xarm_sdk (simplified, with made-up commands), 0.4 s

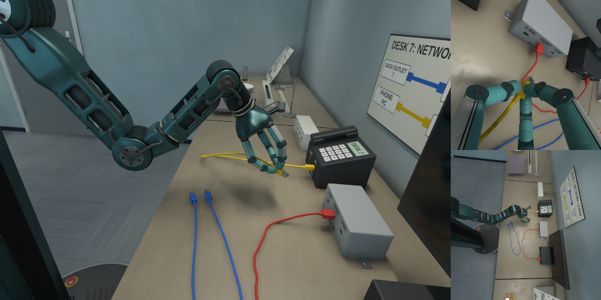R 580 -148 126, 38 -54 -75, -50 -80 32, 8, tips 0 -16 151, 5 3 151, -13 8 151. Base. Camera 297 -613 434, 27 85 -46, 96 -29 3
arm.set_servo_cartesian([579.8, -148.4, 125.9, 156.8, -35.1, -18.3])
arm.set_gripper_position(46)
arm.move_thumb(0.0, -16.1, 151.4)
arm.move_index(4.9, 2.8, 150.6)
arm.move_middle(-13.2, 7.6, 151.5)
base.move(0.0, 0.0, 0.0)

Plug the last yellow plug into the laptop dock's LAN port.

arm.set_servo_cartesian([608.7, -175.9, 84.7, 152.9, -39.4, 7.0])
arm.set_gripper_position(0)
arm.move_thumb(-1.0, -9.6, 148.1)
arm.move_index(5.4, 2.5, 150.8)
arm.move_middle(-7.7, 0.7, 147.6)
